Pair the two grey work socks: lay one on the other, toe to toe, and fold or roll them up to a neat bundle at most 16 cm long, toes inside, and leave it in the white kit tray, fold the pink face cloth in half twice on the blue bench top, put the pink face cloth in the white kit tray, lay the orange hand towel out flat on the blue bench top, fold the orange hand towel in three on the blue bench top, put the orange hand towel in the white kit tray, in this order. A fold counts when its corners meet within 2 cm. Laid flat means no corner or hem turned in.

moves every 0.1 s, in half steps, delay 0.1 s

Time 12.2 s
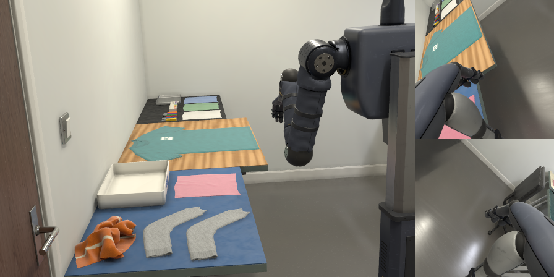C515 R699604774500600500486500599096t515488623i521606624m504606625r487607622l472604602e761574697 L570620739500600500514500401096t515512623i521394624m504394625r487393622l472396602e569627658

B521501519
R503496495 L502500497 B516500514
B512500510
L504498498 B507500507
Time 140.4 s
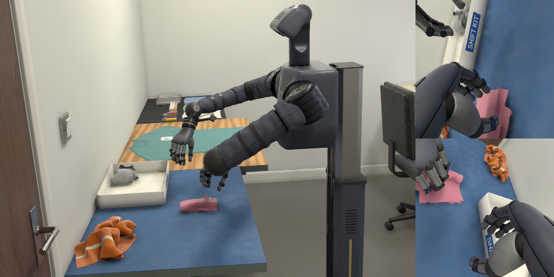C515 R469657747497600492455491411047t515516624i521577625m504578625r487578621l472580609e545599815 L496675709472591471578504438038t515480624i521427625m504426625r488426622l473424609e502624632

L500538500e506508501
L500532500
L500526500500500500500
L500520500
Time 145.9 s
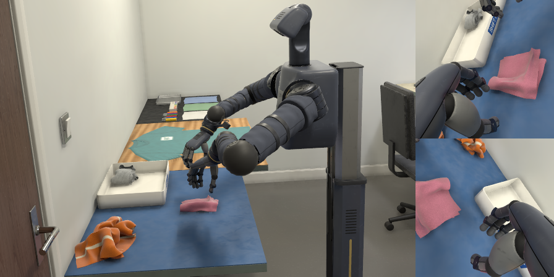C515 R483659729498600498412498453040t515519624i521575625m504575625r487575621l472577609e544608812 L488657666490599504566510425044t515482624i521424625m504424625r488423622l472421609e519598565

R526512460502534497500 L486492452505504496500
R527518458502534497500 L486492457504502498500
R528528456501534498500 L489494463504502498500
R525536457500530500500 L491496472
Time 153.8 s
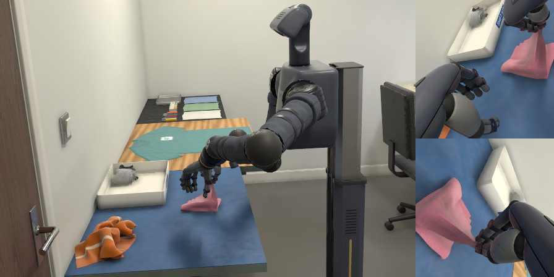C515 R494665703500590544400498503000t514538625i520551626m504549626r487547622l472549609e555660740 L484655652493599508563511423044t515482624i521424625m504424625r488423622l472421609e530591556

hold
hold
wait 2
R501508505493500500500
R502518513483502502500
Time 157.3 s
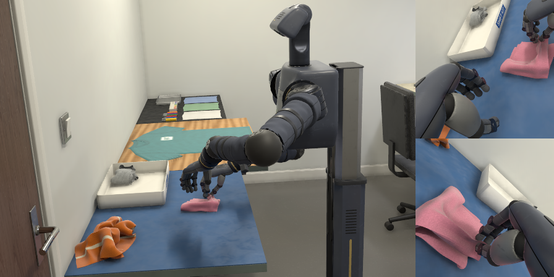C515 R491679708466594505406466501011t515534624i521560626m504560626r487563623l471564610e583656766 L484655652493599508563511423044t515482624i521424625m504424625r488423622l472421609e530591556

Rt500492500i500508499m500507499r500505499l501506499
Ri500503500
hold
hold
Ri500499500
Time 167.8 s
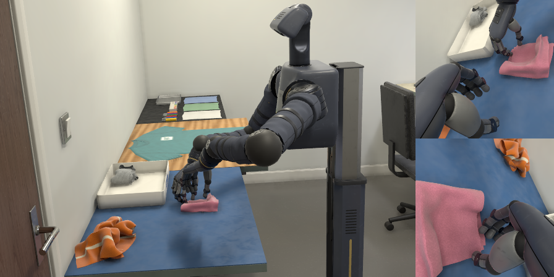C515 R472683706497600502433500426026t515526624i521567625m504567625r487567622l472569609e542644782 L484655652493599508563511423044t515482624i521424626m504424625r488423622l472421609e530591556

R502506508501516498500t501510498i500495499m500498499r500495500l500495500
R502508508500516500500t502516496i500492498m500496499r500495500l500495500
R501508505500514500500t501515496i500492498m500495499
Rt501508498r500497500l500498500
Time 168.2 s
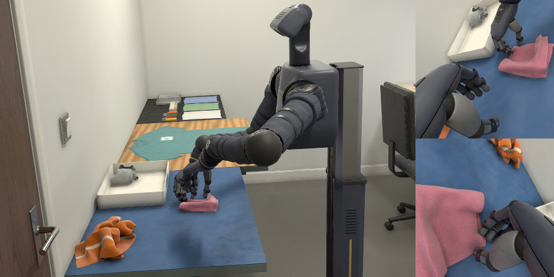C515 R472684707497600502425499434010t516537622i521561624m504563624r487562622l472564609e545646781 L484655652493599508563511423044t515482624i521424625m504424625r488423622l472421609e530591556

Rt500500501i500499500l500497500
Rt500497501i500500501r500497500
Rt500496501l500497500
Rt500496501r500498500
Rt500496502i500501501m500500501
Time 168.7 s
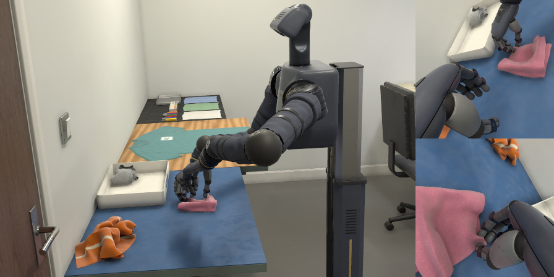C515 R472683707497600502423499436010t515535623i521559625m504561625r487557622l472559609e545646781 L484655652493599508563511423044t515482624i521424626m504424625r488423622l472421609e530591556

Rt500497501i500502501
Rt500497501r500499500
R500500500500500500500i500501501m500499500r500498500l500499500
R500498500
R501494503501498498500i500501500
Rl500499500
hold
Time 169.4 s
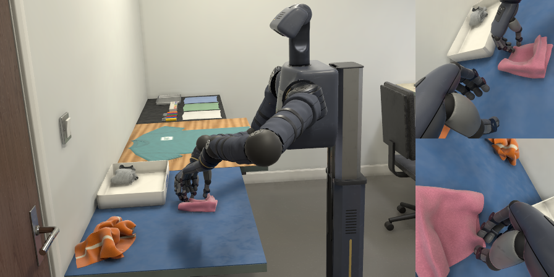C515 R472683708498600503424500435012t515533624i521560625m504560625r487556622l472558609e544645781 L484655652493599508563511423044t515482624i521424625m504424625r488423622l472421609e530591556

hold
Rt500499500m500501500r500501500
Rt500495501i500505501m500505501r500507500l500507501
Rt500489501i500511501m500511501r501511500l500514501
Rt500487500i500513500m500513500r501514500l501516500
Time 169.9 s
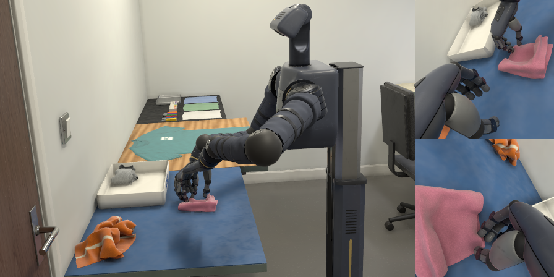C515 R472683708498600503424500435021t515529624i521565626m504565626r487561622l472564610e544645781 L484655652493599508563511423044t515482624i521424626m504424625r488423622l472421609e530591556

Rt500490500l501512499
Rr500509500l500507499
hold
Rl500502500
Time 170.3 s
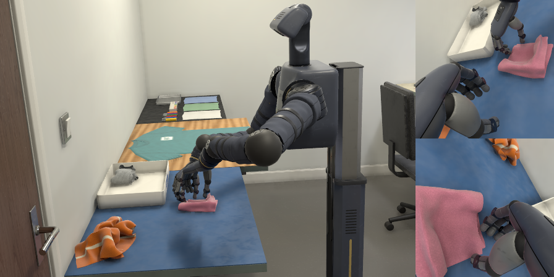C515 R472683708498600503424500435040t515519624i521574625m504574625r488573622l472576609e544645781 L484655652493599508563511423044t515482624i521424626m504424625r488423622l472421609e530591556

hold
hold
R503494499
R503482499
R503472502498498499500
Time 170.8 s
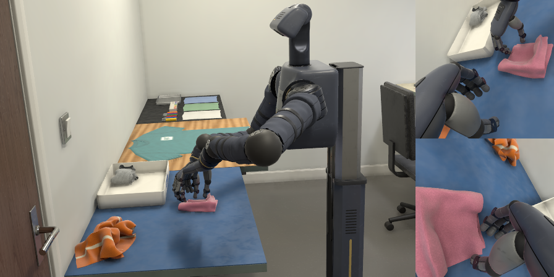C515 R472681707498600502424500435041t515519624i521575625m504574625r488575622l472577609e544645781 L484655652493599508563511423044t515482624i521424626m504424625r488423622l472421609e530591556

R508466502499496497500
R509460501498494496500
R511460502497494498500
R509468501498496499500
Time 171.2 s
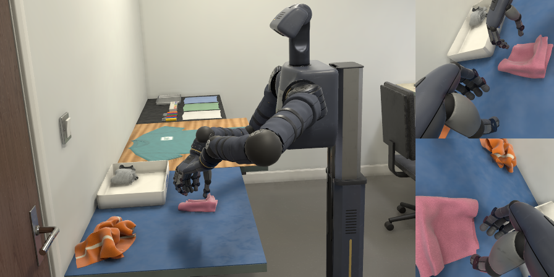C515 R474673708500600501427500432041t515519624i521575625m504574625r488575622l473577609e542642784 L484655652493599508563511423044t515482624i521424625m504424625r488423622l472421609e530591556

R504484500
hold
hold
R510510487498502499500t500498500i500502500m500503500r500503500l500502500
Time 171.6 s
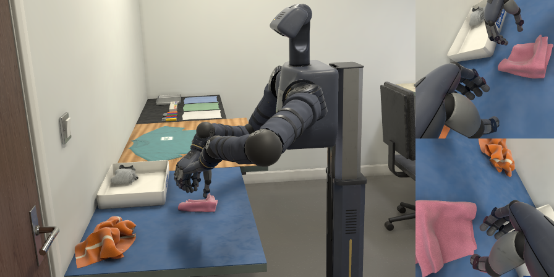C515 R475671708500600501427500432041t515519624i521575625m504574625r488575622l473577609e541642784 L484655652493599508563511423044t515482624i521424626m504424625r488423622l472421609e530591556

R517520475497504501500t500493500i500507500m500507500r500507500l500506500
R518526473l500506500
R515528479499502502500
R510530487499502502500
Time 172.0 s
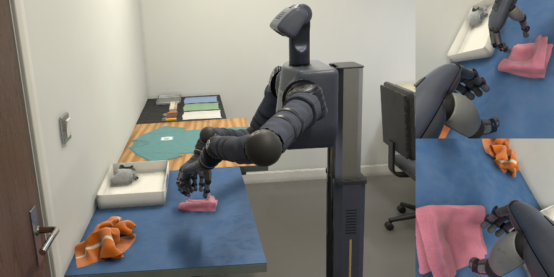C515 R478676703499600499426499433053t515513624i521581625m504581625r488581622l472583609e544645781 L484655652493599508563511423044t515482624i521424625m504424625r488423622l472421609e530591556

R505530496
R501530498
R500526500
R500516500
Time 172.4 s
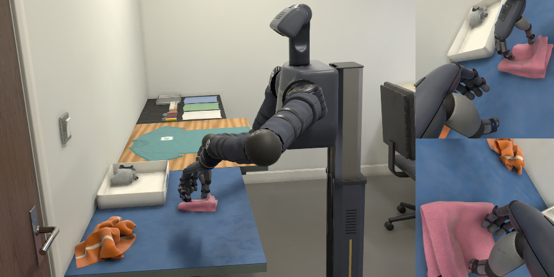C515 R479682702499600499425499434054t515512624i521581625m504581625r488581622l472583609e547647780 L484655652493599508563511423044t515482624i521424626m504424625r488423622l472421609e530591556

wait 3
R500504500
hold
R502506501i500500501
hold
hold
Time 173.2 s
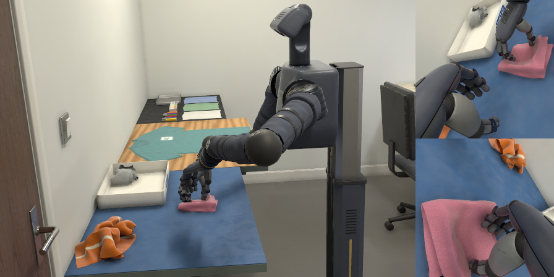C515 R479683702499600499425498434054t515512624i521581626m504581625r488581622l472583609e547647780 L484655652493599508563511423044t515482624i521424626m504424625r488423622l472421609e530591556

hold
Rt500509500i500492499m500492500r500492500l500492500
Rt500512500i500488499m500488500r500488500l500489500
R500508500t500512500i500487500m500488500r500488500l500489500
Rt500511500i500495500m500495500r500494500l500496500
Rt500504500i500495500m500496500r500496500l500496500
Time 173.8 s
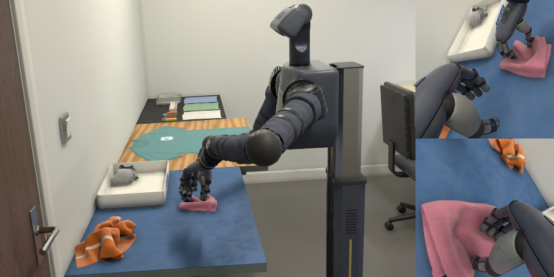C515 R479683702499600499425498434034t515521625i521570626m504570625r488570622l472572609e547647780 L484655652493599508563511423044t515482624i521424625m504424625r488423622l472421609e530591556

Rt500504500m500497500
Rt501503499m500499500r500495500l500494500
R501506503t501510498i500494499m500498500r500495500l500494500
Rt502517496i500491498m500496499r500495500
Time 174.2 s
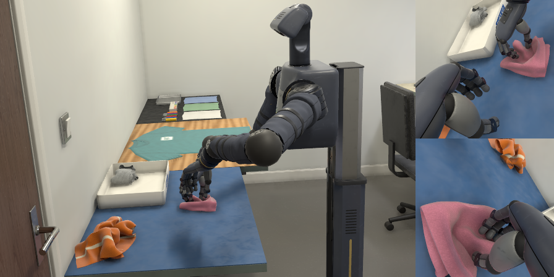C515 R479683702499600499425498434027t515525624i521568625m504567625r488566622l472568610e547647780 L484655652493599508563511423044t515482624i521424626m504424625r488423622l472421609e530591556

R502508501t502516496i500490498
Rt501511497m500496499r500497500l500497500
R502506501t500502499i500496499r500497500l500497500
Rt500498501i500498500m500499501l500497500
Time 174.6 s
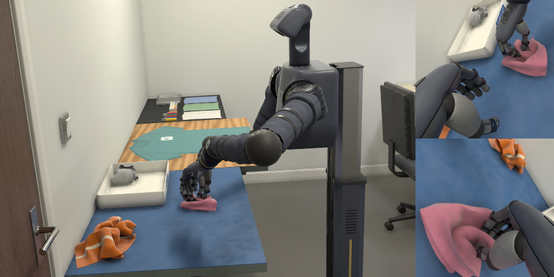C515 R479683702498600499425498434008t516539621i521560624m504563624r488561622l472563610e547647780 L484655652493599508563511423044t515482624i521424626m504424625r488423622l472421609e530591556

R502508501t499496502i500499500m500500501r500498500l500498500
Rt499496502i500500501
Rr500498500l500498500
Rt500498501
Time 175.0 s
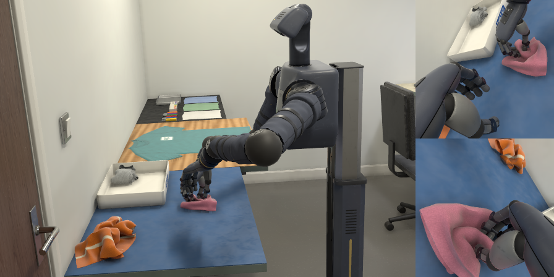C515 R478683702498600498425498434012t515534623i521560625m504562624r488559622l472560610e547647780 L484655652493599508563511423044t515482624i521424625m504424625r488423622l472421609e530591556

R501510503m500500501r500498499l500498500
hold
Rt500498500r500498500
Rl500499500
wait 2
Rt500501500i500500501
Rt500506499i500497500m500499500
R502508504t501512497i500494498m500497499
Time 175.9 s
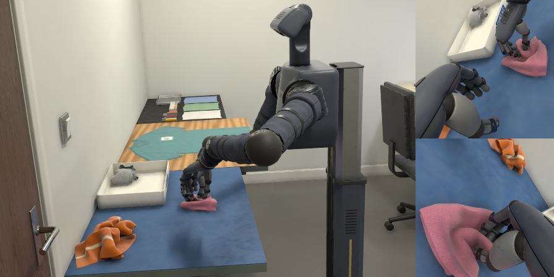C515 R478683701498600498425497434012t515533623i521559625m504561625r488556622l472558610e547647780 L484655652493599508563511423044t515482624i521424625m504424625r488423622l472421609e530591556

Rt501515495i500493497m500496498
Rt501513496i499493498m500496499r500499500l501499500
R502510501
Ri499493498
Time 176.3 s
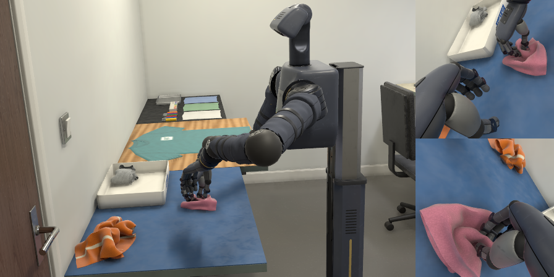C515 R478683701498600498425497434005t515538623i521557625m504559624r488556622l473557610e547647780 L484655652493599508563511423044t515482624i521424626m504424625r488423622l472421609e530591556

Rt502512496i500493498m500497499r500498499l500499500
hold
hold
Ri500493498m500497499r500498500l500499500
hold
Rm500496499
hold
R503510502t501513495i499492497
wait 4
R499484502
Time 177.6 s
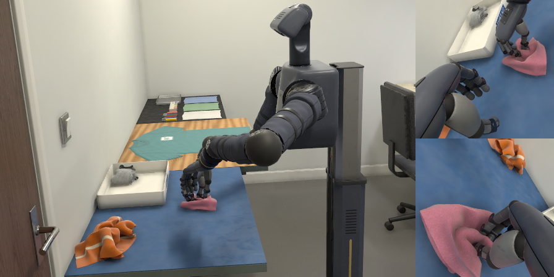C515 R478683701498600498425497434004t515538623i521557625m504558624r487555622l473555610e547647780 L484655652493599508563511423044t515482624i521424626m504424625r488423622l472421609e530591556

R499466506502502497500
R493454508r500498499l500499500
R490446513501498498500
R483434520500496500500
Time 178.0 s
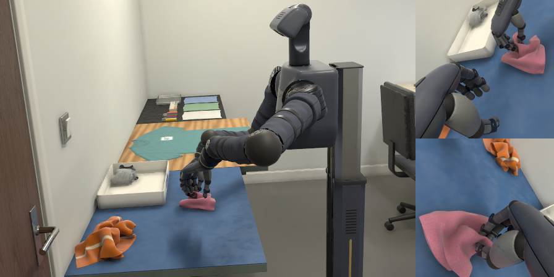C515 R477674703500600499425499434004t515538623i521557625m504557624r487554622l472555610e543645781 L484655652493599508563511423044t515482624i521424626m504424625r488423622l472421609e530591556

R477428531500496500500
R471426538500494500500
R469428542501492498500
R466436550501492498500
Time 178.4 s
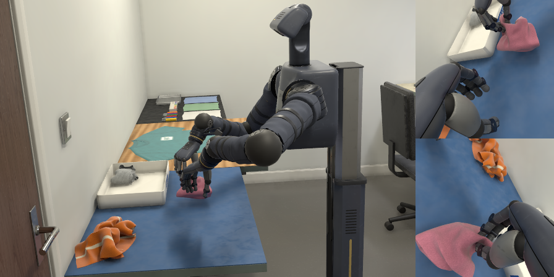C515 R472660710499600499428499431004t515538623i521557625m504557624r487554622l473554610e538640785 L484655652493599508563511423044t515482624i521424626m504424625r488423622l472421609e530591556

R462446557500492500500
R467458552498494499500
R473468542498496499500
R486484524
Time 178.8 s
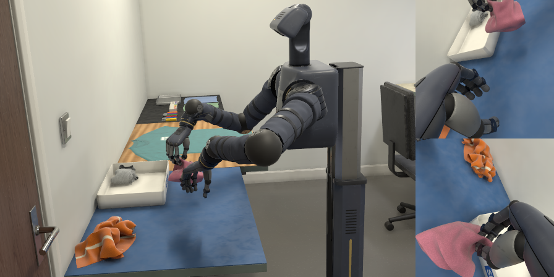C515 R464648722500600499432499427004t515538623i521557625m504557624r487554622l473554610e533630792 L484655652493599508563511423044t515482624i521424625m504424625r488423622l472421609e530591556

R496496507
R500500500
hold
hold
